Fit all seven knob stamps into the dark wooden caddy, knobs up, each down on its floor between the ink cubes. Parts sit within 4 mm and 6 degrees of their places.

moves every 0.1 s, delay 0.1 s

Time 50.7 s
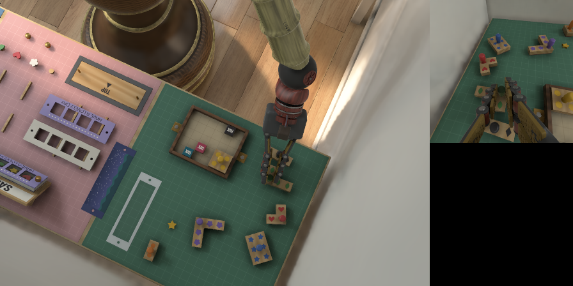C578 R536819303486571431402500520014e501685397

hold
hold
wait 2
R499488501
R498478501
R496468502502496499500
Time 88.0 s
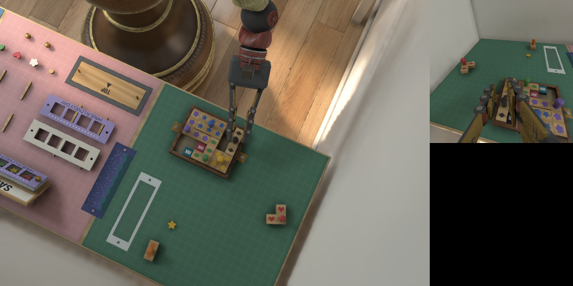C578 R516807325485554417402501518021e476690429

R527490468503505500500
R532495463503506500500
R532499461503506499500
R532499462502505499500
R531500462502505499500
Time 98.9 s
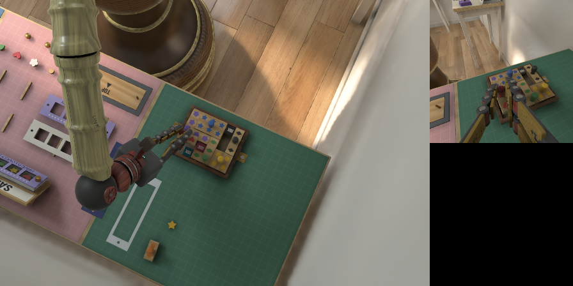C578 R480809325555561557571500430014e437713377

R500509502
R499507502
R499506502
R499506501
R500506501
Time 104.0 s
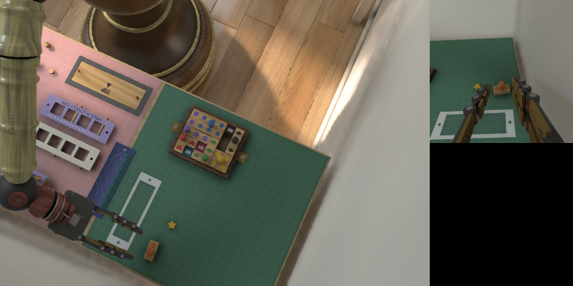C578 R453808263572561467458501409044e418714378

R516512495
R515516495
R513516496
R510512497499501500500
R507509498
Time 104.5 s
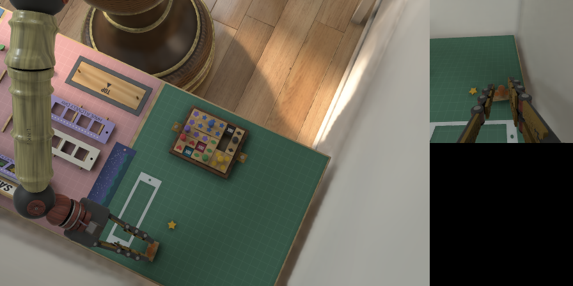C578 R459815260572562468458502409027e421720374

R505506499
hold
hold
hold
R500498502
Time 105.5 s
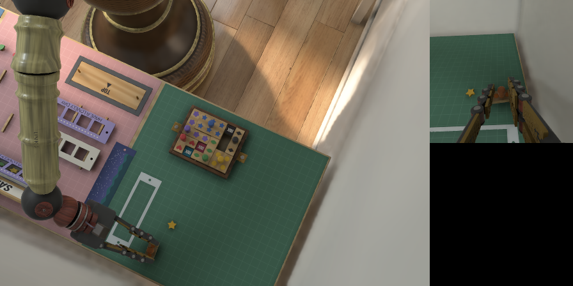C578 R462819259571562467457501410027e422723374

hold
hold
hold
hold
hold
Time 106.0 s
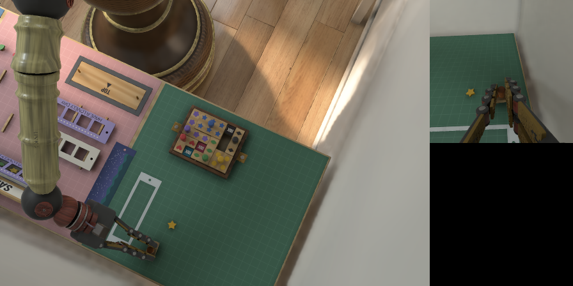C578 R462819259572562467457501410014e422723374

hold
hold
hold
R499488501
R500478502e500494501
R503465507
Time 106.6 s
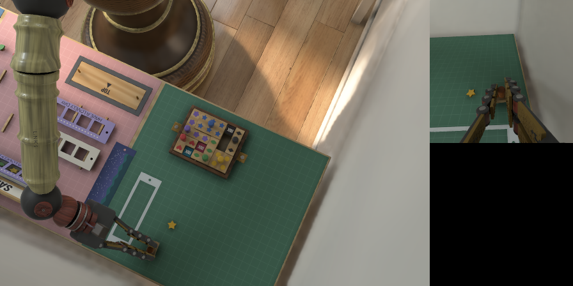C578 R462817259572561467457501410014e422722374

R508462515500500500500
R516463526500501500500
R523471537500502500500
R527480544500502500500
R528486546501502500500e515475532
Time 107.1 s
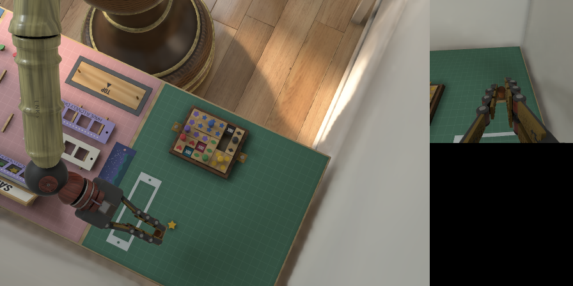C578 R469801270570561464454500411014e426705384

R529491547501502500500
R530494547501502500500
R530497548
R531498548500501499500
R530500548500501499500
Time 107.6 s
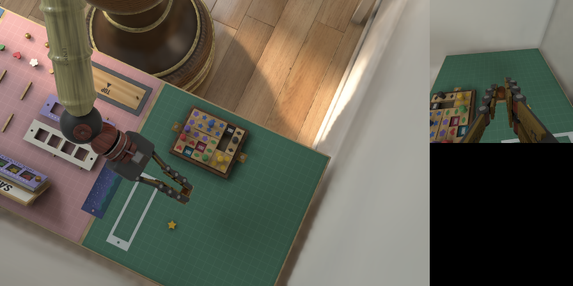C578 R485798293568562462451500413014e434691402

R530501548
R529503547501500500500
R529505546
R525507541
R521508534500500500500
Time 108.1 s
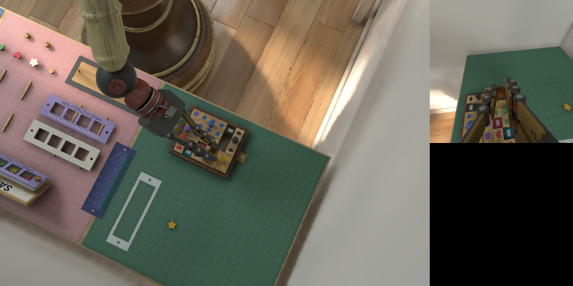C578 R499800314568562461449501414014e440686419

R515509524
R509508516
R504504508
hold
hold
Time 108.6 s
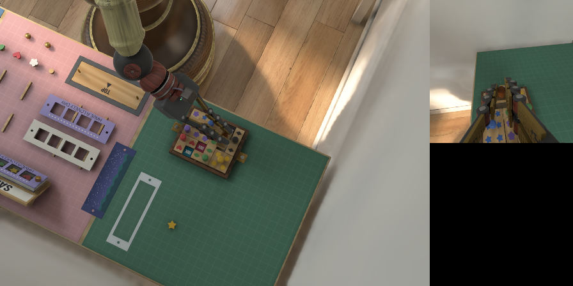C578 R506804325568562460449501414014e443684423

R499498502
hold
R500502502
R500510502
R500517502
R499518501
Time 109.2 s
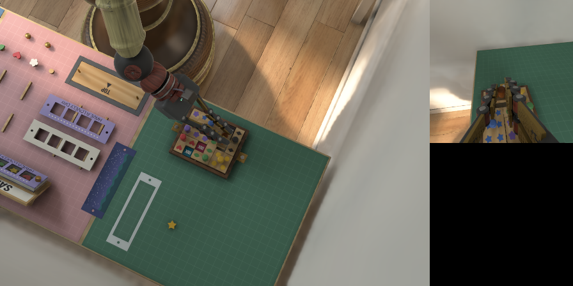C578 R506807326568562461449501414014e443685422

R499514501
R499510502
R500507502
R500507502
R499506501
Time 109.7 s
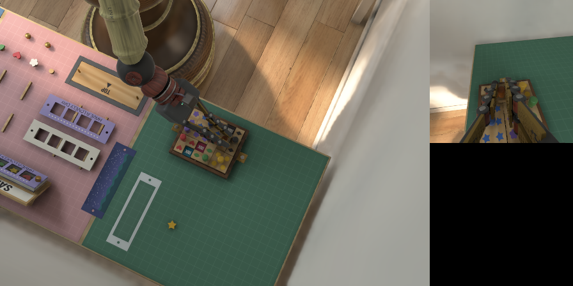C578 R506814326568562461449501414014e444690418

R499506501
R499504501
Re506488472
hold
Re506486473
Re506486473
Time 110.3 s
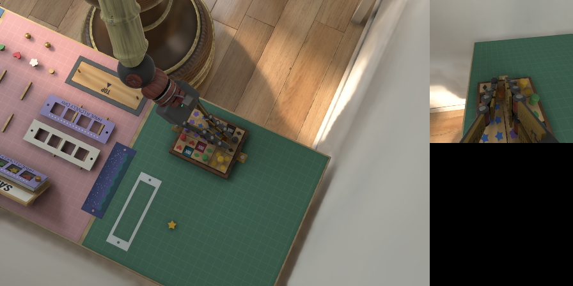C578 R506817325568562460449501414014e444692416

hold
hold
R500499501500500500510
R500499501500500500507
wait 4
R499496502
R499487502
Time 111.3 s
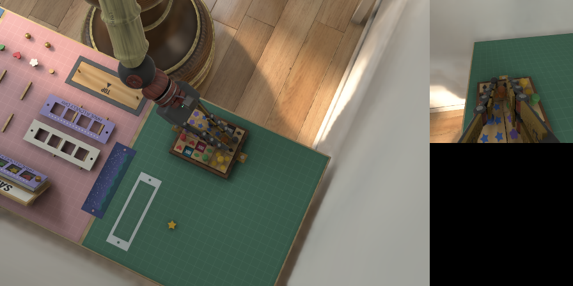C578 R506818325568562461449501414021e444692416

R499476502
R497461502
R493454506
R486454508
R481463512501499500523
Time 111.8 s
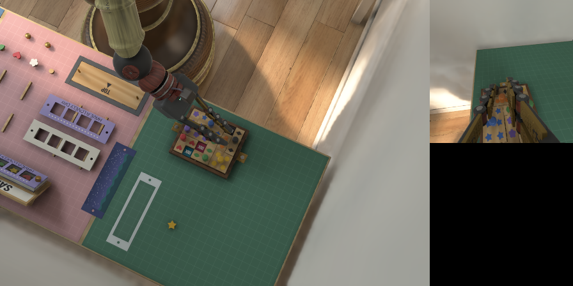C578 R505804326568562460449500414021e443682422

R481474511
R486482508
R493491506
hold
hold
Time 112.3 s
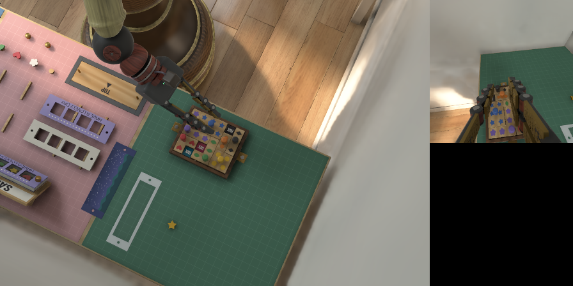C578 R498792330568562461449501414033e439672428

R499498501
hold
hold
hold
hold
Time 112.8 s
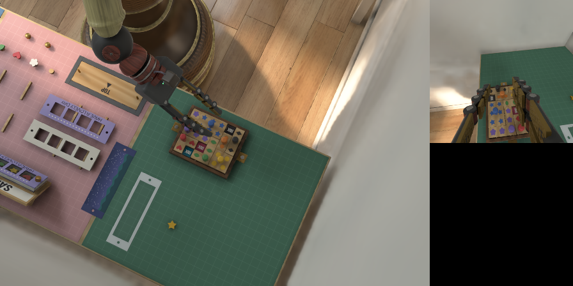C578 R497792330568562461450501414044e439672428

hold
hold
hold
hold
hold
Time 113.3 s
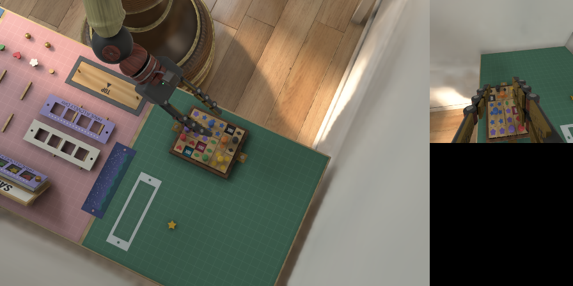C578 R497792330568562461450501414044e439672428

done
